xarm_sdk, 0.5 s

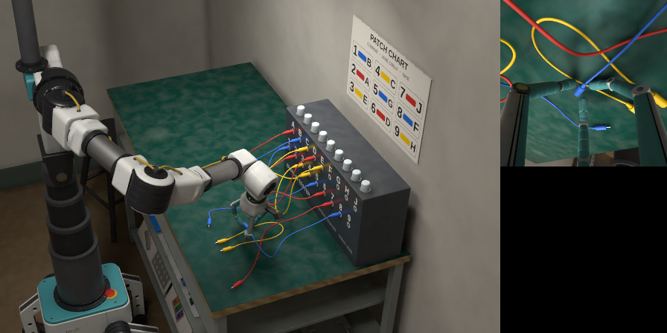R 500 -331 15, 1 41 -91, -99 -14 -7, 24, tips 0 -20 199, 13 9 198, -18 10 200. Base. Camera -79 -1931 1489, 28 76 -59, 94 -35 0
arm.set_servo_cartesian([500.0, -330.9, 15.4, -175.4, 24.1, -80.0])
arm.set_gripper_position(118)
arm.move_thumb(0.0, -19.7, 199.5)
arm.move_index(13.0, 8.7, 198.0)
arm.move_middle(-17.6, 10.1, 199.7)
base.move(0.0, 0.0, 0.0)

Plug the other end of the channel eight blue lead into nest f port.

arm.set_servo_cartesian([499.4, -329.9, 12.1, -175.5, 24.2, -80.0])
arm.set_gripper_position(32)
arm.move_thumb(0.0, -9.5, 199.5)
arm.move_index(7.9, 4.2, 199.1)
arm.move_middle(-8.0, 4.4, 199.7)
base.move(0.2, -0.1, 0.0)
